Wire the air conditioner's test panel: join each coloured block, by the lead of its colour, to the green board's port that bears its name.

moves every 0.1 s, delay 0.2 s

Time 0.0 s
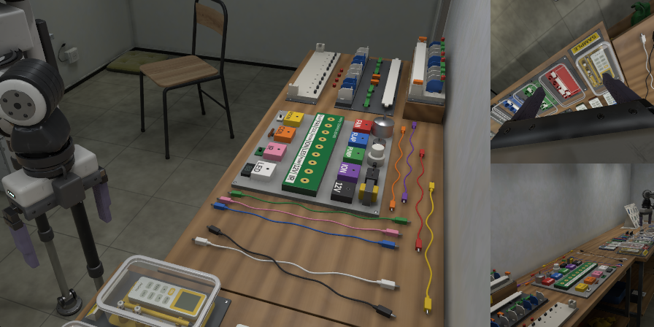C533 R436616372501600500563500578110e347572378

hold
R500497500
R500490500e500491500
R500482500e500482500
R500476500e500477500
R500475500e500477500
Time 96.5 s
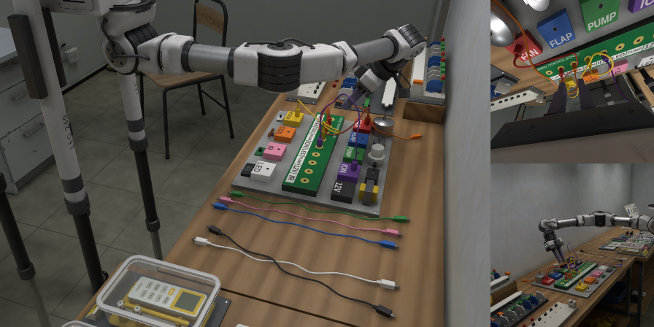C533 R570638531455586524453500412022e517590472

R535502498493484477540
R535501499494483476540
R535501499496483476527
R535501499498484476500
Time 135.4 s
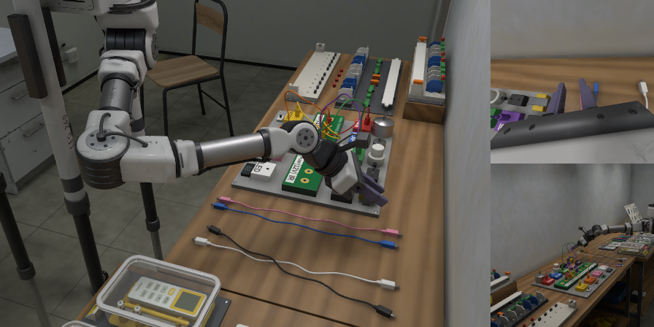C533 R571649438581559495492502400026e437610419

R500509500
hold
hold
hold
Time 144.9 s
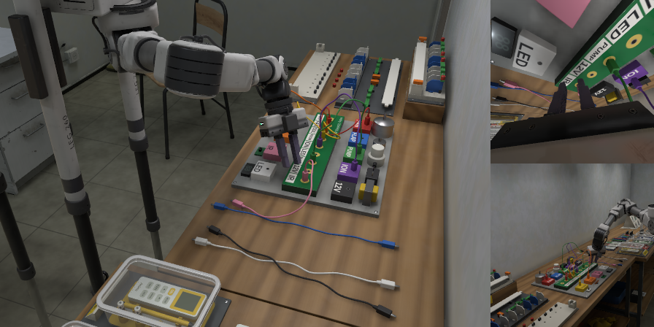C533 R527657482521590463588499548022e475574429

R483501480523491516500e454518486
R483500480522491517500e464522489
R483500480521490518500
R482500481520490519500
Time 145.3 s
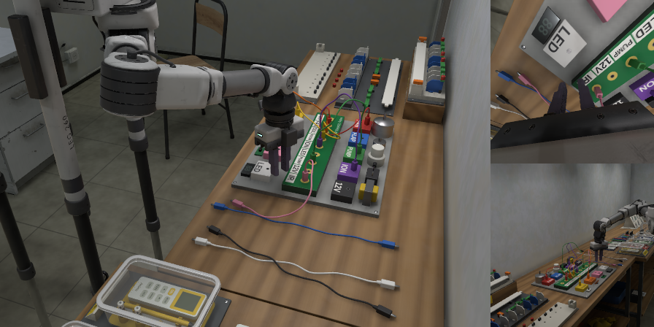C533 R519657474502600498580500560022e451578419

R482500481520490520500
R482500480519490521500
R482500480518490522500
R482499480517490522500e520508503
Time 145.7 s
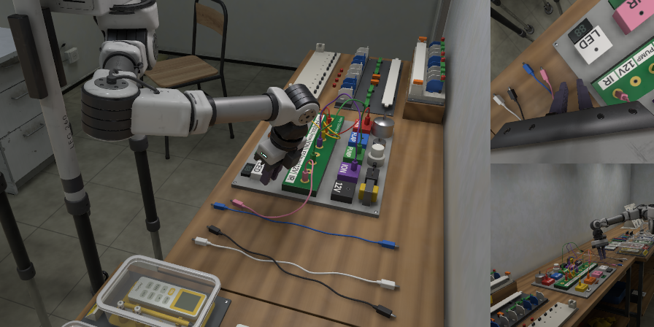C533 R512656466474593527571499571018e445587417

R484499483514492519500
R489499487509494514500
R493500492505496509500
hold
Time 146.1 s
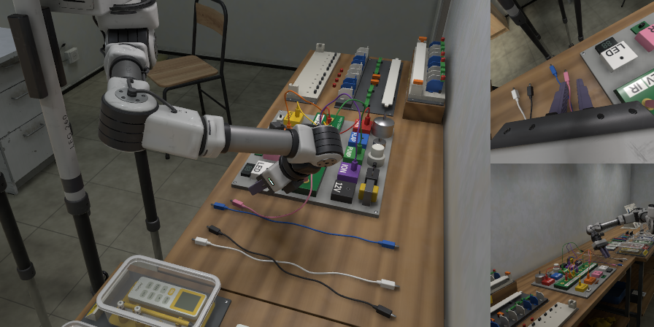C533 R504656458444571543560500580018e451592418

hold
R500500500500500500500
hold
hold
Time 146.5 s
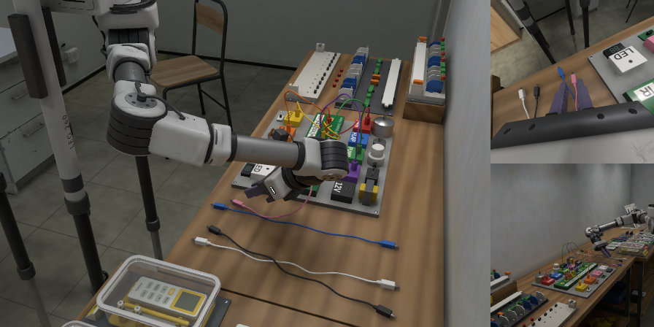C533 R502656456437564544558501582018e454593419

R496505503500500501500
R491509506501501502500
R486512509503501503500
R483513510503501503500
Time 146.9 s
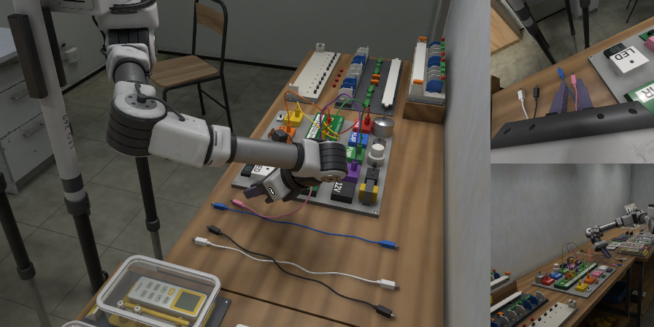C533 R501657456436563544558501582018e453594419

R486518509502500503500
R491522506502500502500e517473502
R496519503e520470503
R500512499
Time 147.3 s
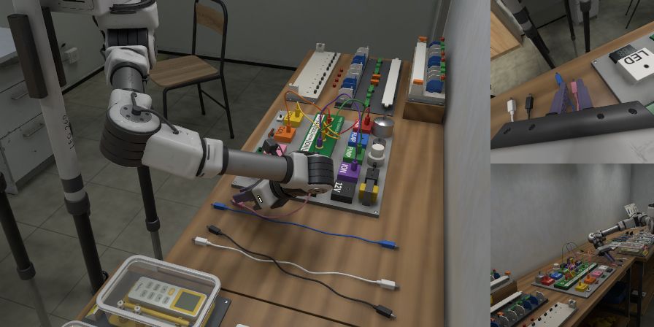C533 R495664460434558547558500581018e450599419

R500507500
hold
hold
R500502500500500500482
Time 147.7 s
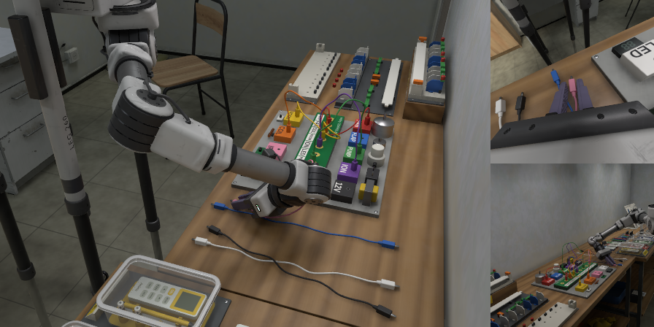C533 R495669461434558548558499581018e456592419

hold
hold
hold
hold
hold
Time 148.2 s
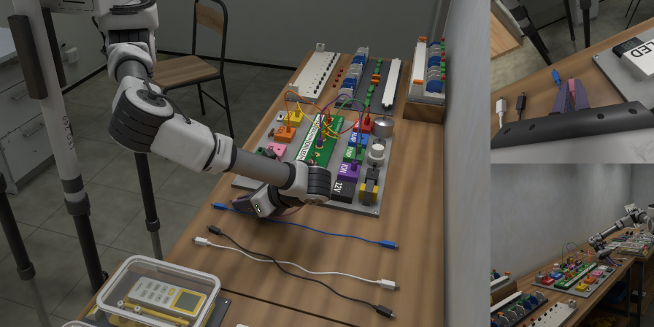C533 R495669460434557548558500581011e456592419

R501489500
R501474501499500499500
R502459504498501497500
R504454508496502494500
R509464517491504488500e485462501
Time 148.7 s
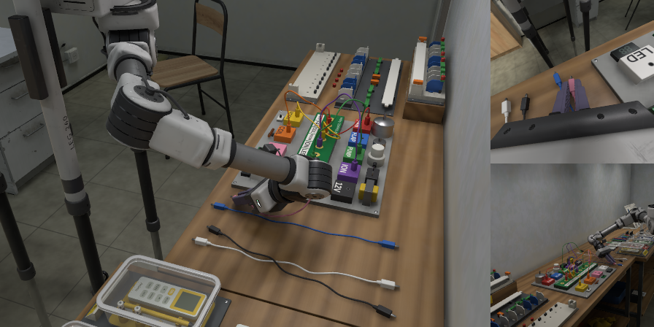C533 R495664461434558548558500581011e454589419

R513480526487506482500e486464503
R515492531485506479500e487468504
R516499531483506479500
R517501531482507479500e497480505
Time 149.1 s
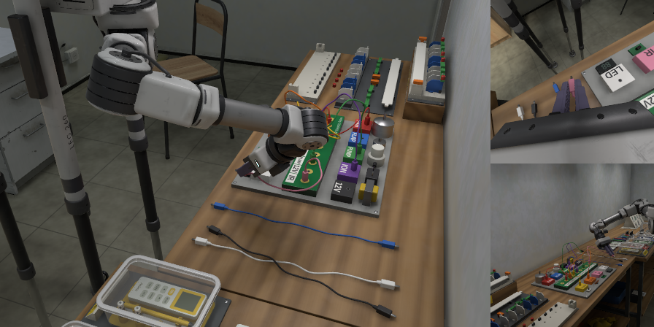C533 R498649468448574542562500578011e448574419

R517501532482507479500e503489504
R517500531482506479500e510495503
R516500531481506480500e522498505
R516500531481507481500e536498510
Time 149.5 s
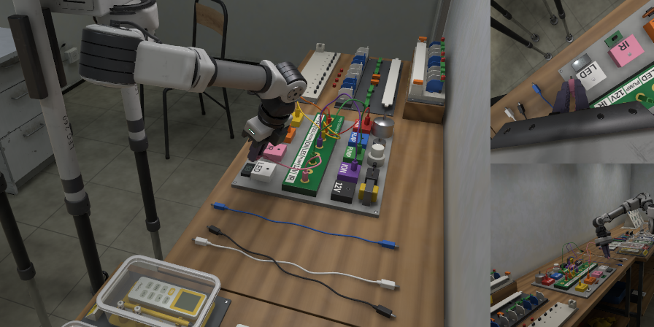C533 R506649481477595522570500572011e447564422

R517500531480507481500e550501515
R517500530479507482500e564498526
R516500530479507482500e574503537
R516499530478507483500e579500550
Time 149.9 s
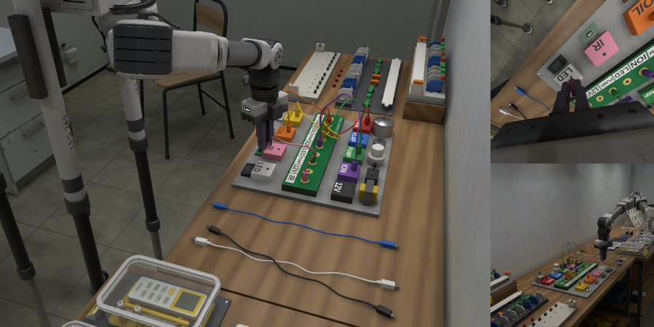C533 R513649495506600494576499565011e462564426

R516499529479506484500e575497563
R513499523483505487500
R508499515489503491500
R503499507494502496500
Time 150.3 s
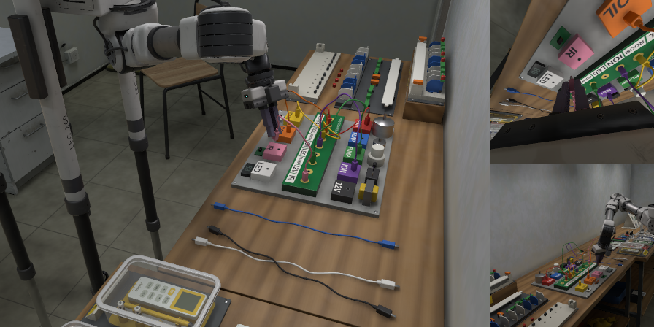C533 R520649508528588462582499558011e495563446

hold
R500500500500500500500
hold
hold
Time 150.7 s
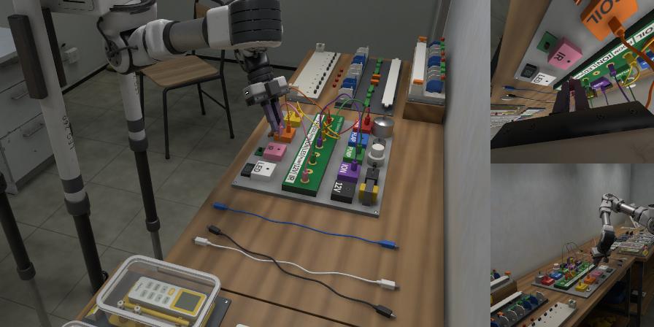C533 R522648512533581452584499555011e504563458

R499510501
R499519503
R499520502
R499515501
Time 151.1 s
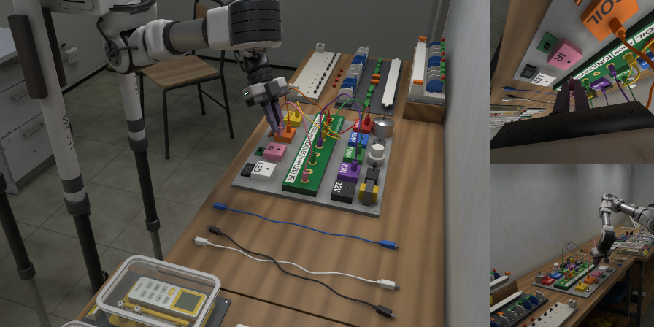C533 R522650512533581452583499555011e505564458

R500510500
R500506500
R500506500
R500506500
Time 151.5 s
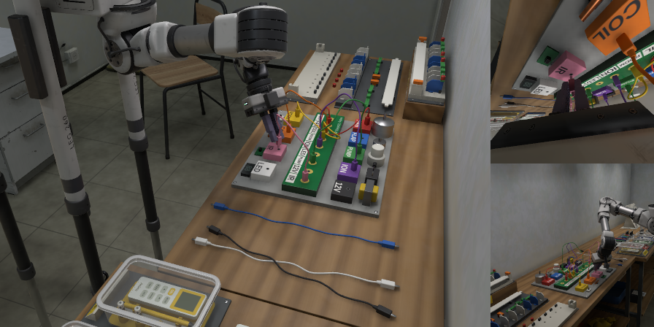C533 R522656513533581452583499555011e507568460

R500508500
R500511500
R500513500
R500515500
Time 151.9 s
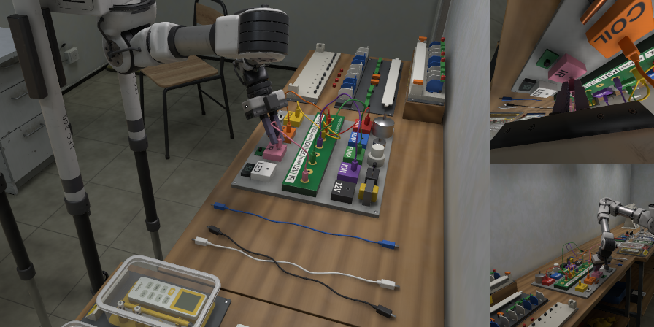C533 R522658512534581451583498555011e508570461

hold
hold
hold
R499506500
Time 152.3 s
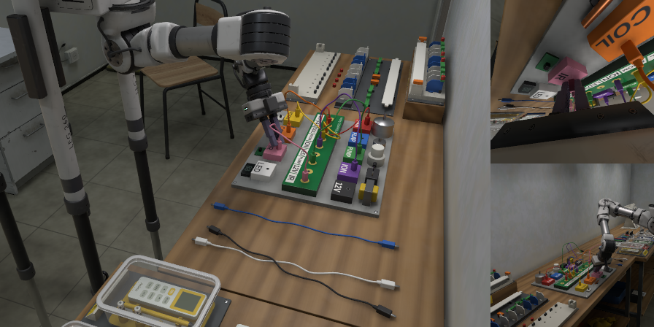C533 R522660512534580450583498555011e509571462

R499501500
R499500500
hold
hold
R499500500500500501511
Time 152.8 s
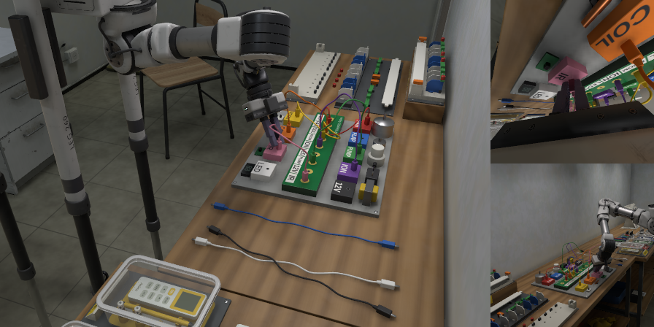C533 R522660512533581452583499555011e508570461

hold
hold
hold
hold
hold
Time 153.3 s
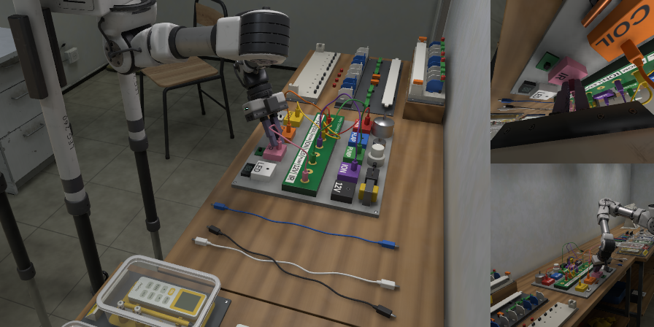C533 R522660512533581452583499555011e508570461

R498494504
R494483509
R489470515502500501500
R485460518505499503500e492482496
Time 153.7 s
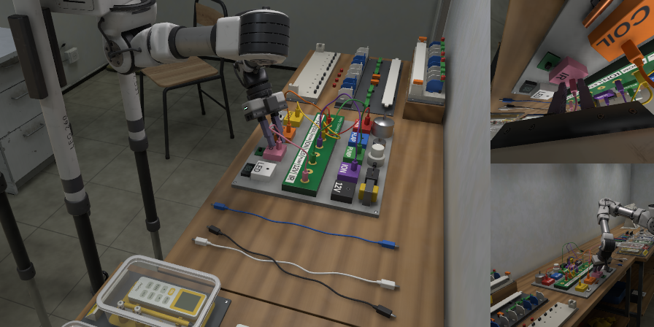C533 R521659513533581452583499555022e508570461

R484460513510497508500e480486477
R485469503516495513500e465498455
R488482493520494516508
R489493488522493517500
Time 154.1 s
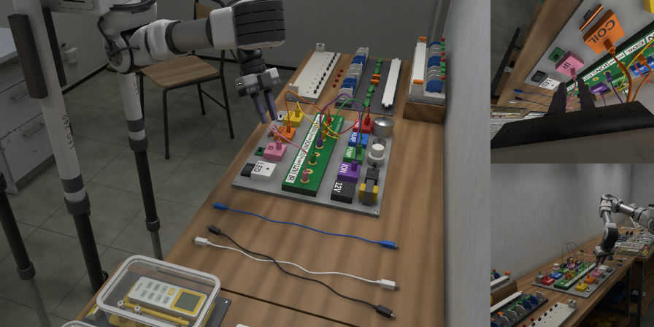C533 R515644520529587459582499557022e504563458

R489499485521491518500
R489500483520490518500
R488500482519490519500
R486500480519490520500
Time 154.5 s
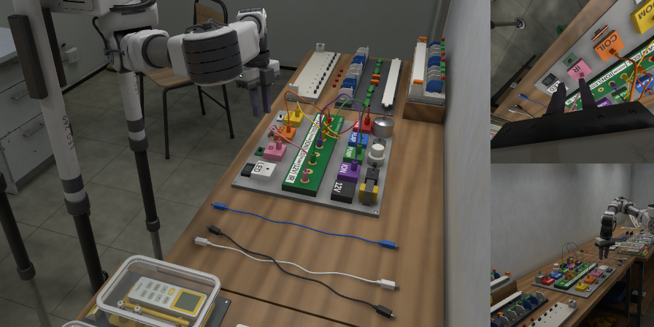C533 R510639515509599490575500566030e483572434

R486500480518490520500
R487500480516489521500e478533489
R487500480515489522500e488530496
R486500479514489523500e494523499
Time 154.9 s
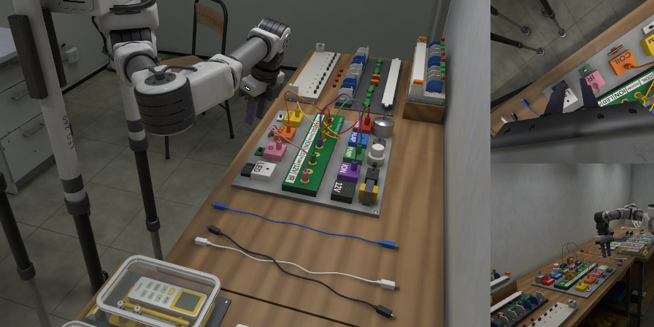C533 R505638507484598515566500575030e465588422

R486500478513488523500e498500499
R485500477513488523500e503480500
R485499472510487521500
R482499465507483518500e507469503
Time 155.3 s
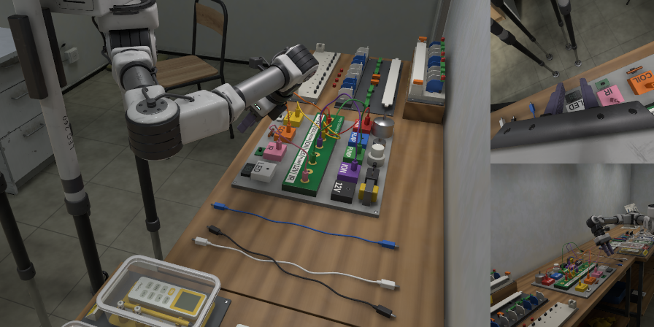C533 R498639497447579531551500586030e461596421

R482500457504480512500e506455504
R486499450501478505500e505451507
R495501448500476501500e507454510
R508503449499476500500e514464513
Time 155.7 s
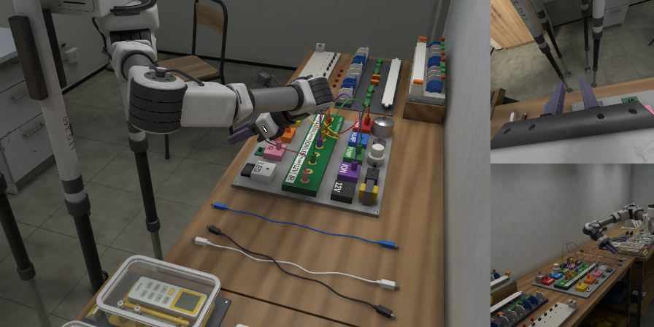C533 R491638483422558523529500596030e463583422

R514516460499480500500e522481514
R511538476499487500500e522506508
R506546489500494499500e516522502
R503537496500497499500
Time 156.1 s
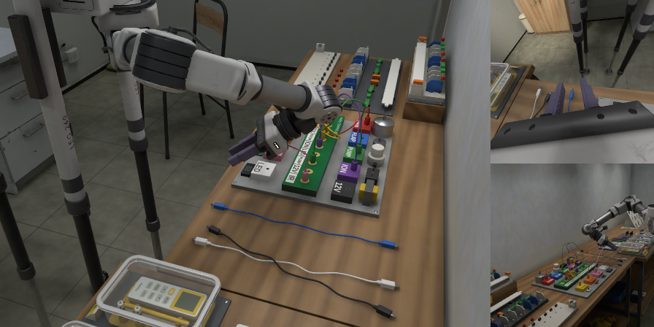C533 R492641463417556498498500600030e468568427

R501521500
R500509501
hold
hold
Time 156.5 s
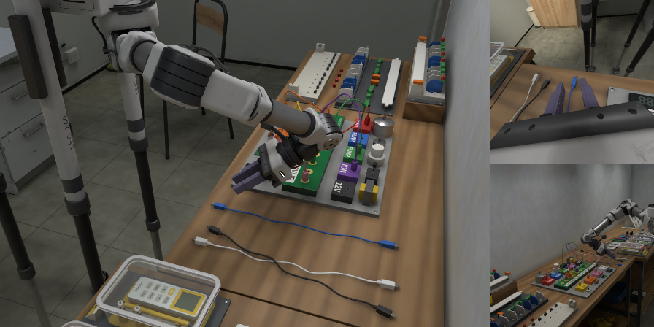C533 R493656460418556493492500600030e474576427

hold
R496504500
R490508499500501499500
R483512498
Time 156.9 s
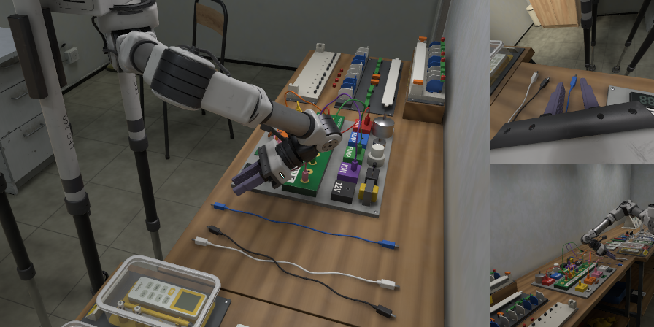C533 R493656460418557493492501600030e474577427

R480514497501501499500
R484518498
R490521499500500499500
R495519499
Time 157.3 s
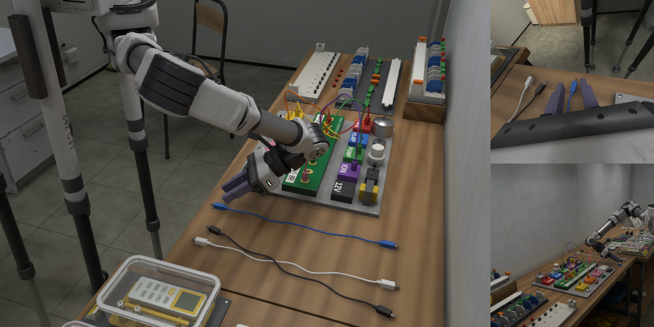C533 R486662459419558494493500600030e469578425

R499513499
R500506500
R500502500
hold
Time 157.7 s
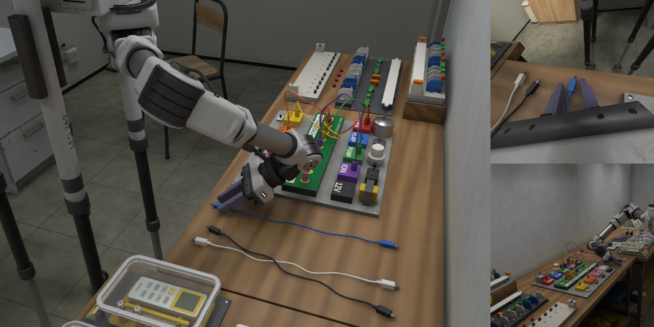C533 R484669458419558494493500600030e469583424

hold
R500501500500500500470
hold
hold
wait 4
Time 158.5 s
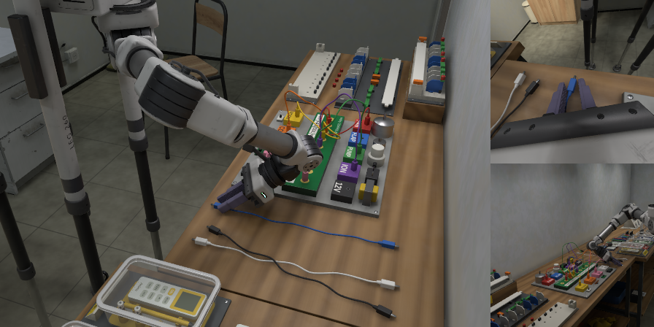C533 R485669459419558494493500600016e469583424

hold
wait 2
R500488500
R500473500
R502458499500501499500
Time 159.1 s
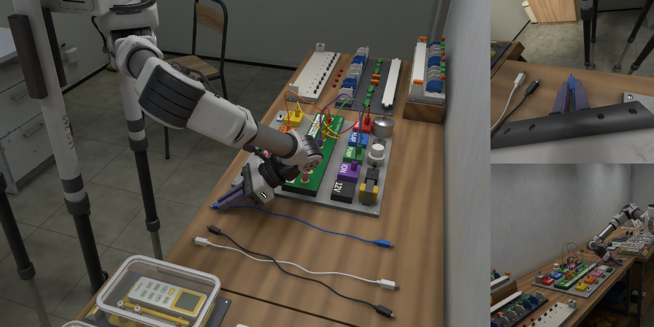C533 R485669458419558494493500600011e469583424

R507451498500502499500e489465502
R522462496500506496500e495473504
R538478494500511492500e501486504
R549491493500514490500
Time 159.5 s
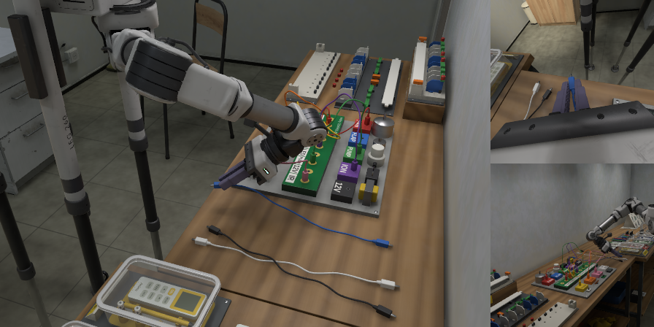C533 R486653458420560495494501600011e465572424

R553498492500515488500
R554502491499515488500
R555502491497515488500e516505506
R556502491496515487500e516503507
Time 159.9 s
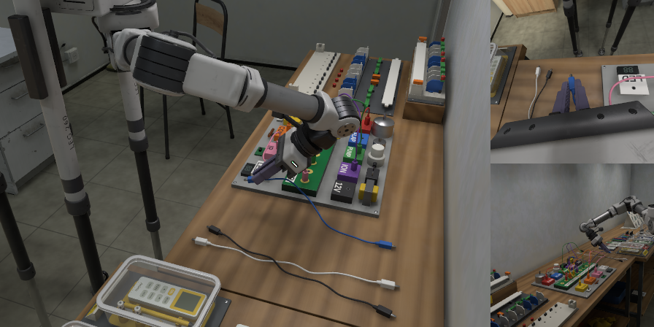C533 R508647454431572511516500599011e467570426

R556502491496516487500e518504508
R556502491495516488500
R556502491494516488500
R556502491494515488500
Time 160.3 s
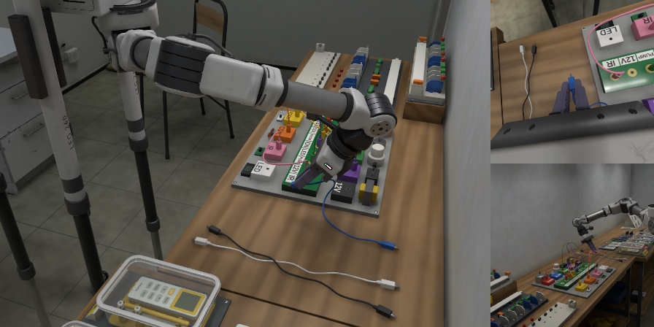C533 R531647450449583521538500592011e474572429

R556501490493515488500
R557502491492516489500
R557502492491516489500
R557502496491516490500
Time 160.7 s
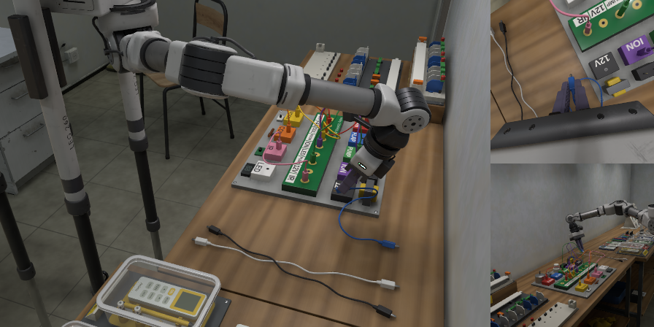C533 R555647446468592523558500581011e484575434

R556501501491516490500e531504527
R553502511490516491500e529500530
R547501521489516491500e523498526
R537501533489515492500e516494521
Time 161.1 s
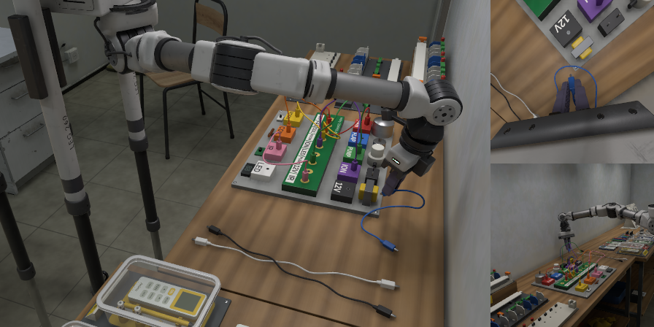C533 R579647445486598517576500565011e497578444

R527501543489515493500e511488518
R519501549489515494500e509483519
R513500550489514494500
R510500550489514495500
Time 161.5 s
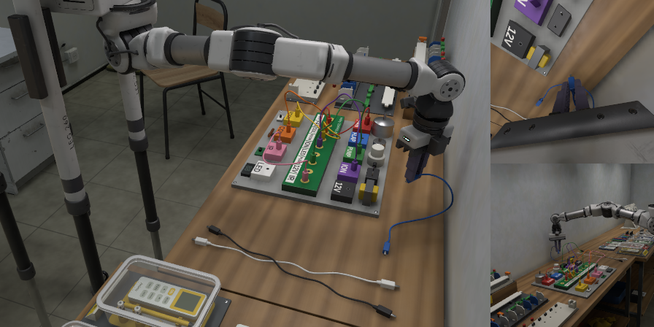C533 R594648460499600503589500546011e505576454

R509500550489515496500
R509500550489515496500
R508500550489514497500
R508499550488514497500e520507545
